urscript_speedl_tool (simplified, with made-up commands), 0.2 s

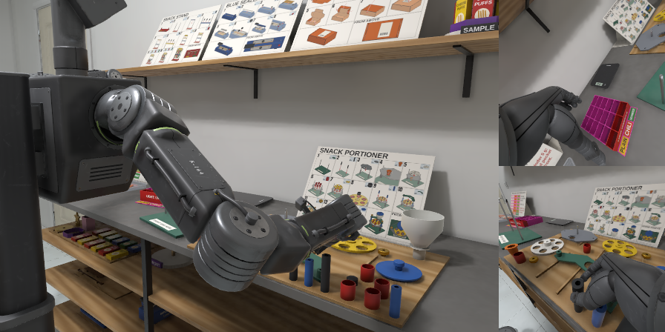R 112 338 821, -59 76 27, 42 0 91, 7, tips 13 25 104, 13 51 106, 5 37 54, -8 34 49, -18 34 44. L -447 83 1490, 0 100 0, -87 0 -49, 81, tips 13 10 103, 18 -89 104, 3 -90 105, -11 -90 102, -24 -88 86. Base. Camera 420, 0 16 99, 100 -1 0

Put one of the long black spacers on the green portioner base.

right: speedl(in_tool([0.055, 0.000, -0.063, 0.00, 0.00, 0.00]), a=5)
right: rq_move(255)
right: set_thumb([0.000, 0.000, 0.000])
right: set_index([0.000, 0.000, 0.000])
right: set_middle([0.000, 0.005, -0.008])
right: set_ring([0.000, 0.000, 0.000])
right: set_little([-0.001, 0.005, -0.002])
left: speedl(in_tool([0.000, 0.000, 0.000, 0.00, 0.00, 0.00]), a=5)
left: rq_move(0)
left: set_thumb([0.000, 0.000, 0.000])
left: set_index([0.000, 0.000, 0.000])
left: set_middle([0.000, 0.000, 0.000])
left: set_ring([0.000, 0.000, 0.000])
left: set_little([0.000, 0.000, 0.000])
set_base([0.000, 0.000, 0.00])
